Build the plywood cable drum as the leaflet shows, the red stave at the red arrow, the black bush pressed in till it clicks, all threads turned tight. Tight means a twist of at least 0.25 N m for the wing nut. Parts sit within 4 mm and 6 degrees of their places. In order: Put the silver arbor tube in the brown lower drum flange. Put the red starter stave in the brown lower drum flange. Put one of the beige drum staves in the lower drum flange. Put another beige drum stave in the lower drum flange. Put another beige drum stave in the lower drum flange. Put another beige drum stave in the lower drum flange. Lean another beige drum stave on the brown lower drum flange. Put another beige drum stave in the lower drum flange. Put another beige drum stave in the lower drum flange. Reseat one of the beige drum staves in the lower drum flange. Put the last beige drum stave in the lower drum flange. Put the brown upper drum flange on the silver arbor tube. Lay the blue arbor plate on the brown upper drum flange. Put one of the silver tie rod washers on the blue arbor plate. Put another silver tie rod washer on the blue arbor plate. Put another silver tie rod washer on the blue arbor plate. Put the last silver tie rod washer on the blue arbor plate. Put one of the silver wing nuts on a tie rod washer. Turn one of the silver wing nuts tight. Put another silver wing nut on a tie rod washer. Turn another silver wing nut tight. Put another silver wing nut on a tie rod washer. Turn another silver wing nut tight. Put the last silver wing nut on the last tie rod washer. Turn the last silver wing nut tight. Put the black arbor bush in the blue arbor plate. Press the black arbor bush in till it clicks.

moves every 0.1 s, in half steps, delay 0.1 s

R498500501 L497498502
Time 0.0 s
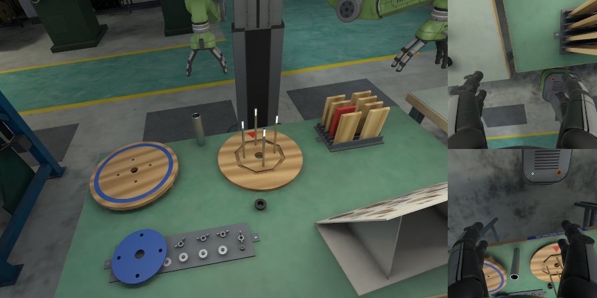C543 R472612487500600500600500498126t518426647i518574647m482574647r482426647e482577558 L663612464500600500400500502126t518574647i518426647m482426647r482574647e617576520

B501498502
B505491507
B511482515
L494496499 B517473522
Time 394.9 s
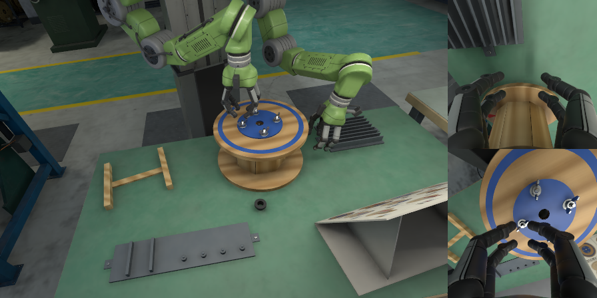C543 R503608407500600500597500474017t519484646i518516646m482517646r482483646e443573447 L568646411486599500504501400060t518538646i518462646m482462647r482538647e539595479

L507500502501500479500
L504500502
hold
hold
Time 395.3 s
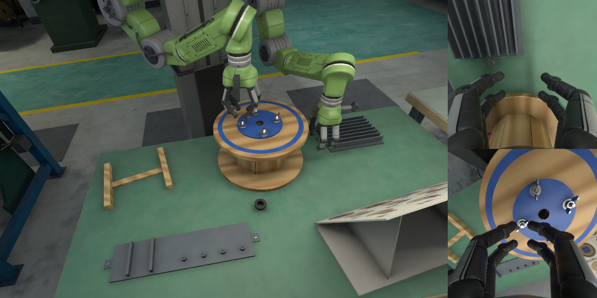C543 R503608407500600500597500475016t519484646i518516646m482516646r482484646e443573447 L569647411499600501504501400060t518538646i518462646m482462647r482538647e537595480

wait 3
R498500504
hold
L497498502
R498498501
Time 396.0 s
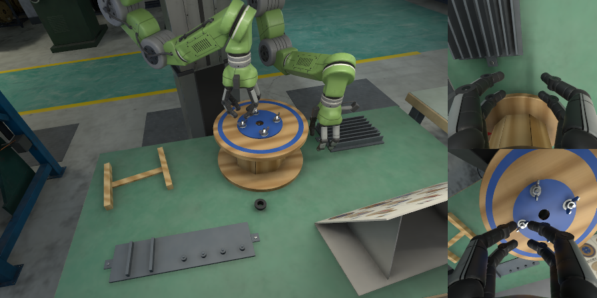C543 R503609407500600500597500475016t519484646i518516646m482516646r482484646e443573447 L569647411499600501504501400060t518538646i518462646m482462647r482538647e537595480

hold
hold
B508505500
B521512500
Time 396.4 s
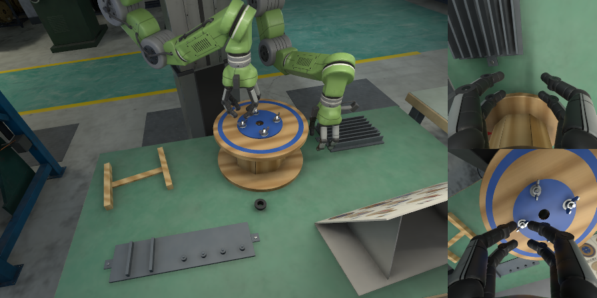C543 R503608407500600500597500475016t519484646i518516646m482516646r482484646e444573447 L570646411499600501504501400060t518538646i518462646m482462647r482538647e538595479

L504502499 B532519500
B535521500
B530518500
B518510501
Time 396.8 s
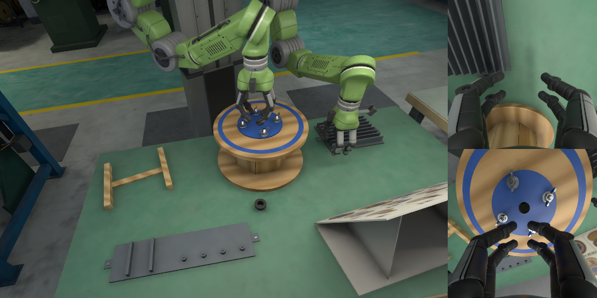C543 R518609397500600500597500475016t519484646i518516646m482516646r482484646e457573438 L584647402499600501504501400060t518538646i518462646m482462647r482538647e551595471

hold
hold
hold
hold
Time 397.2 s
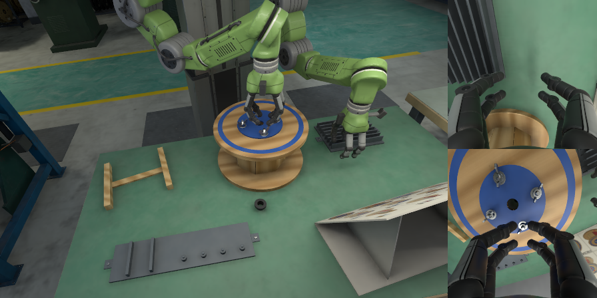C543 R517608398500600499597499475016t519484646i518516646m482516646r482484646e457573438 L583646402500600500504500400060t518538646i518462646m482462647r482538647e552595471

hold
hold
hold
hold
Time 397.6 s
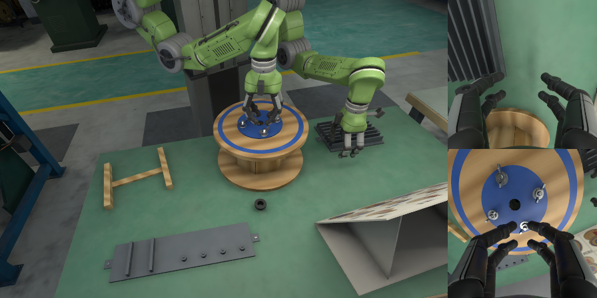C543 R519609397500600500597500475016t519484646i518516646m482516646r482484646e458573437 L585647401499600501504501400060t518538646i518462646m482462647r482538647e552595470

hold
hold
R494502485500498500500t500495500i500504500m500504500r500496500 Le502514496
R495508464503496500500t500490500i500510500m500510500r500490500
